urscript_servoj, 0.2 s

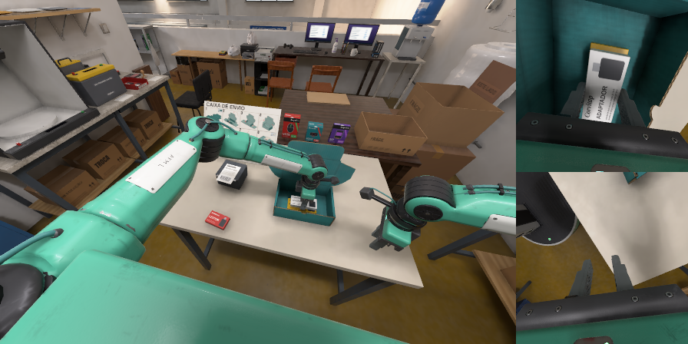R joints 111 60 -125 134 86 -71 0, 409 -268 177, -1 0 -100, 94 -34 -1, 30. L joints 84 3 -111 76 90 -68 -14, 585 -72 48, -1 0 -100, -100 -3 1, 48. Torso joints 746. Base. Camera 134 17 677, 67 16 -73, 24 -97 0
servoj([1.9352, 1.0545, -2.1860, 2.3318, 1.5039, -1.2360, 0.0047]) # right
rq_move(186) # right
servoj([1.4722, 0.0516, -1.9413, 1.3213, 1.5680, -1.1870, -0.2489]) # left
rq_move(143) # left
set_torso([0.746])
set_base([0.000, 0.000, 0.0000])

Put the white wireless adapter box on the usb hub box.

servoj([1.9319, 1.0534, -2.1877, 2.3314, 1.4986, -1.2326, 0.0066]) # right
servoj([1.4510, 0.0470, -1.9474, 1.3066, 1.5512, -1.1726, -0.2504]) # left
rq_move(166) # left
set_torso([0.748])
set_base([0.000, 0.000, 0.0003])
